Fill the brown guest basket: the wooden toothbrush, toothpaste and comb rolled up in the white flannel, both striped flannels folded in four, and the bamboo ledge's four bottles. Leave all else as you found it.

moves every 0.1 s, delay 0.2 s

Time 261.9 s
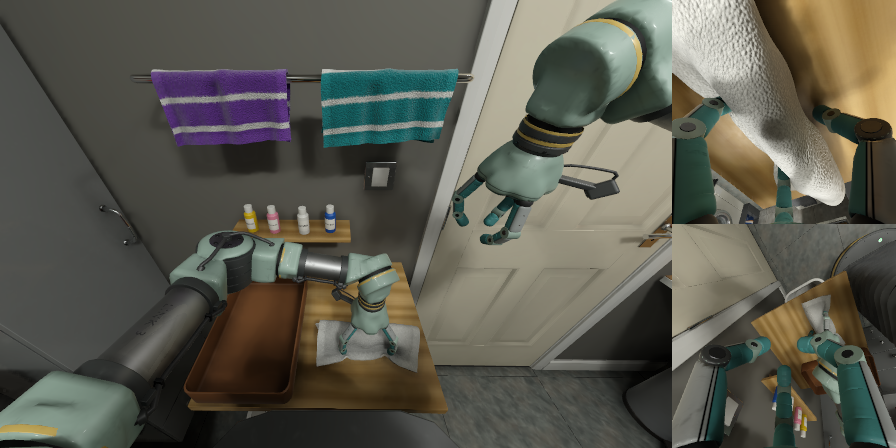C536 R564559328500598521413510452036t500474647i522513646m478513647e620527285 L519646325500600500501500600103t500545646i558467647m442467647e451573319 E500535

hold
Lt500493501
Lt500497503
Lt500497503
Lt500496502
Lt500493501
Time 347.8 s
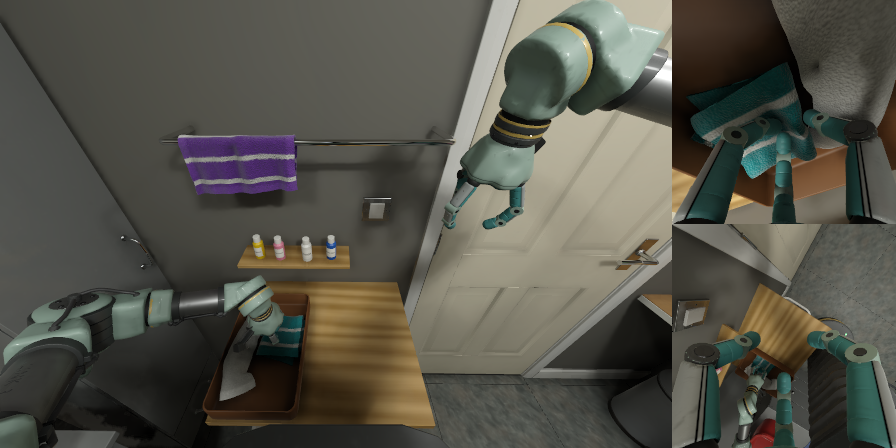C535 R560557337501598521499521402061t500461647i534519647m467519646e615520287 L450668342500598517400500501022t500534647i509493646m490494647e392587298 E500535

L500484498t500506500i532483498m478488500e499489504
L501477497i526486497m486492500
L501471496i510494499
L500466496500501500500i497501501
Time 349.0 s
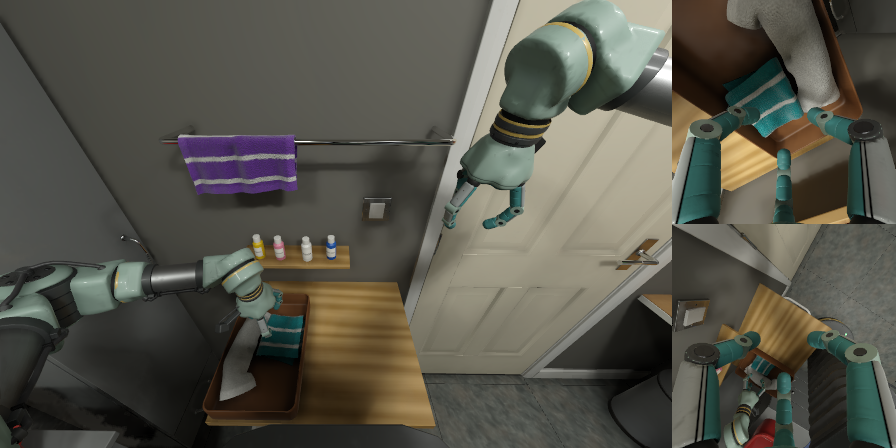C535 R560556337501598521499521402061t500461647i534519647m467519646e615520287 L449642339500598518401498514062t500539647i534480647m466481647e387572299 E500535

L497479495e498484500
L498488497499502500500
L499495498500501500500
hold
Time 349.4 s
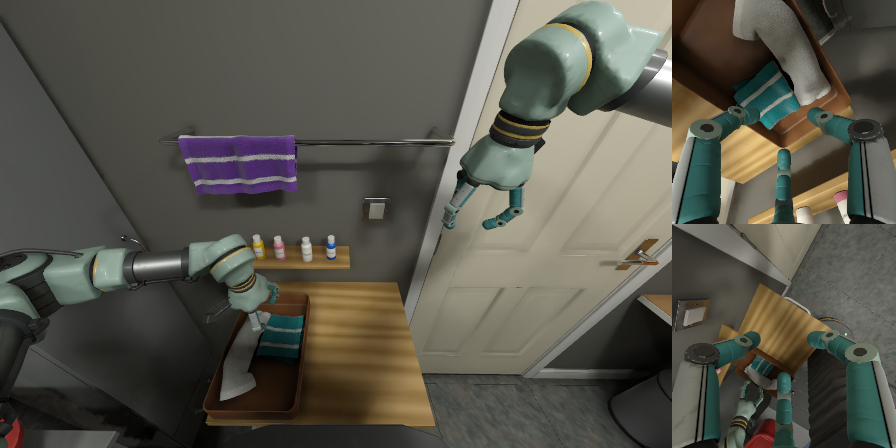C535 R560557337501598521499521402061t500461647i534519647m467519646e615520287 L448633337500598517402497520062t500539647i534480647m466481647e385564298 E500535

hold
hold
R495491498501500500500 L498488497501503501500
R490482498503500500500 L495476496503507502500
R481469499505500500500 L491458494505513504500
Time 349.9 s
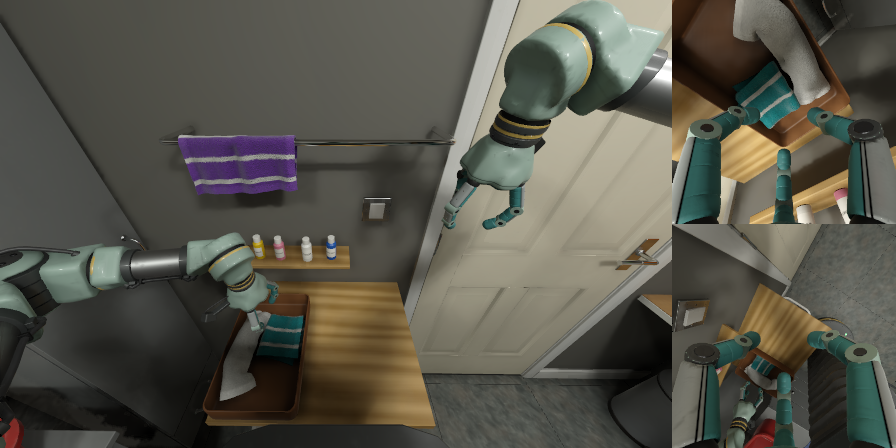C535 R560557337501598521499521402061t500461647i534519647m467519646e615520287 L448632337500598517402497521062t500539647i534480647m466481647e384563298 E500535

R473460499506500500500 L488445492506517505500
R467455500507500500500 L486436491507520506500
R464454501507500500500 L485433491508521506500
R462457502507500500500 L486433492508521506500
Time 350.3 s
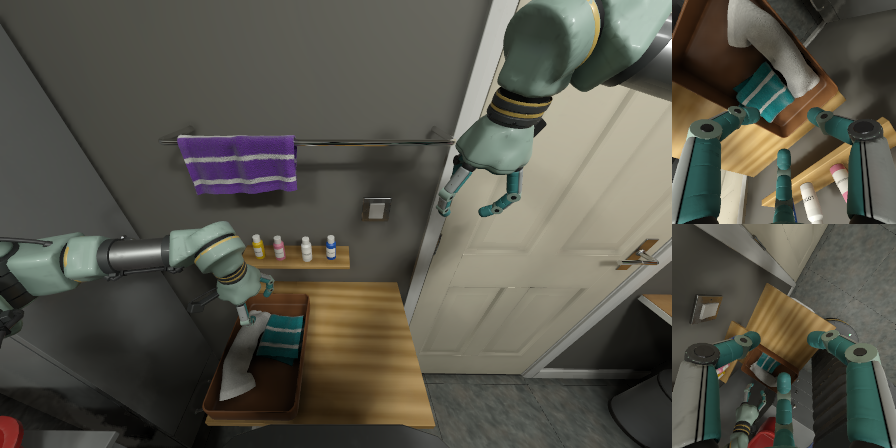C535 R556550337501597525499525403061t500461647i534519647m467519646e612515288 L446623336499598521405493531062t500539647i534480647m466481647e382557296 E500535

R461460502507500500500 L486435494508521506500
R460465503508500500500 L487437495508521506500
R459469503508500500500 L488439496508521507500e489466478
R458474504508500500500 L488440497509521508500e491467478
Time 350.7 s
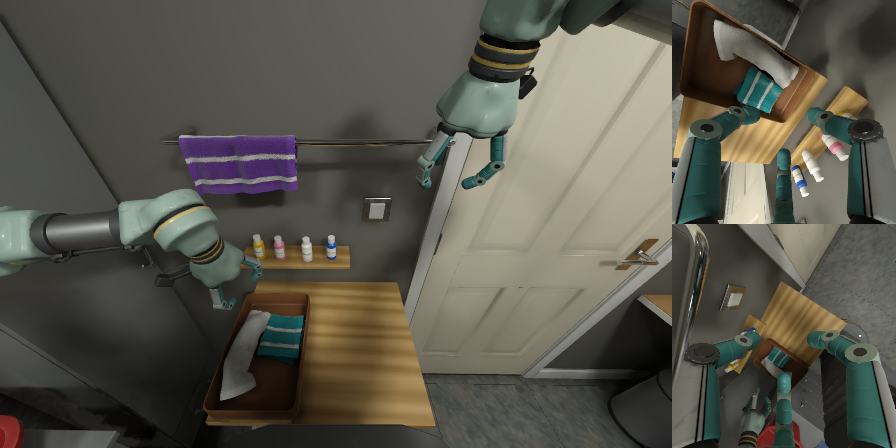C535 R545537339501595531499531405061t500461647i534519647m467519646e603506290 L442603334499595530415484550062t500539647i534480647m466481647e378545290 E500535

R456477505507500500500 L489442498510520509500
R453479506507500500500 L489444498512519510500
R451480507507500500500 L489447499513517511500
R449482509507500500500 L490449500514517511500
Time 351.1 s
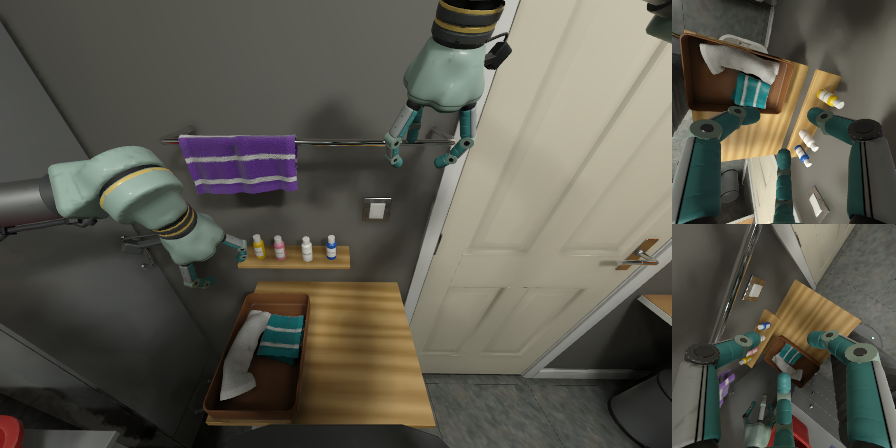C535 R531527341501592540499540408061t500461647i534519647m467519646e592500292 L437582334499592540432470567062t500539647i534480647m466481647e374535283 E500535

R448483510507500500500 L490450502514516511500
R447485511507500500500 L490451503515516511500
R447487511507500500500 L491451505515516512500
R447489512507500501500 L491452506515517512500
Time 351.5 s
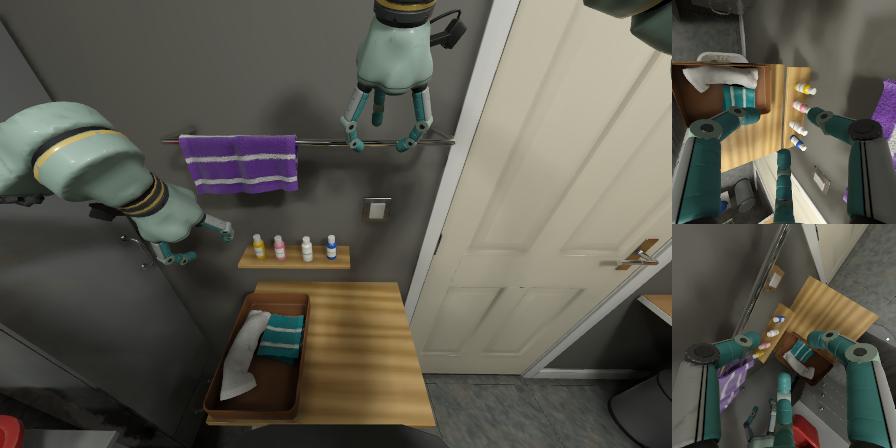C535 R517522344501589545499545411061t500461647i534519647m467519646e578495294 L434569335498586551446456572062t500539647i534480647m466481647e372528277 E500535

R447491512507499501500 L492452507515517512500
R448494513506499501500 L493453508515517512500
R448497513506500500500 L493452510515516512500e495492484
R449500514505500500500 L494452516515514512500
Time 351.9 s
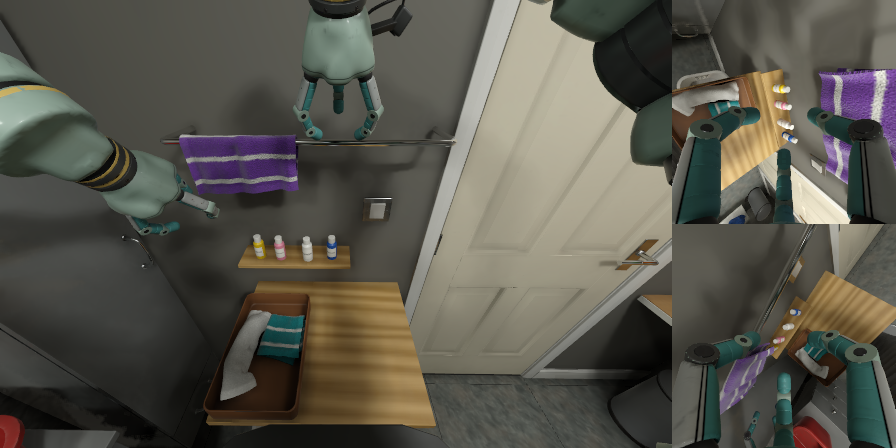C535 R498518348501586552499552414061t500461647i534519647m467519646e562492296 L431552338498575566468437571062t500539647i534480647m466481647e371524271 E500535

R450502514504500500500 L495452522515512512500
R453504514 L496454529515510511500
R458506514503500500500 L498457534514508510500
R466507512 L499464533512507509500
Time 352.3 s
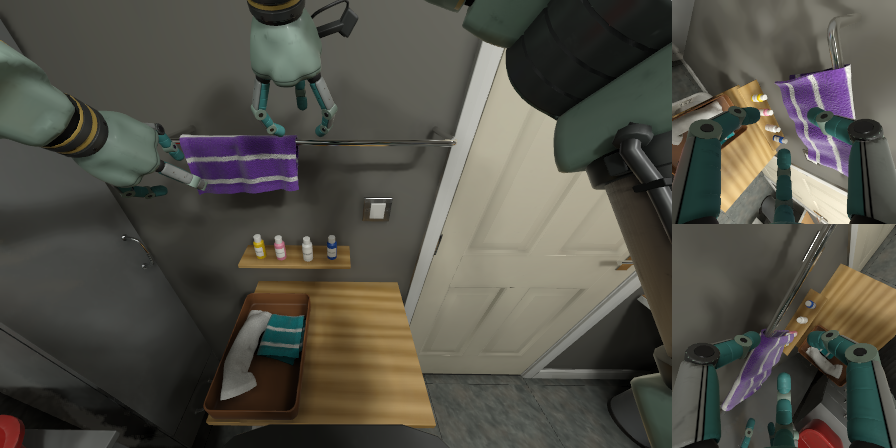C535 R484518353501583555499555417061t500461647i534519647m467519646e546493296 L429540342500566576485425565062t500539647i534480647m466481647e370522267 E500535

R474506509 L500472528509505507500
R484503505 L501482517
L501489508
R498499499
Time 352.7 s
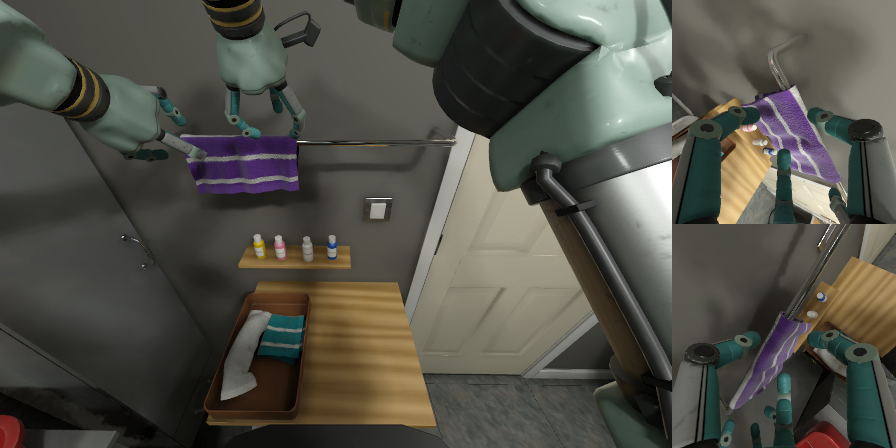C535 R471521357502582557500557418061t500461647i534519647m467519646e532496296 L428527353501555584499416555062t500539647i534480647m466481647e373519269 E500535

hold
hold
hold
hold
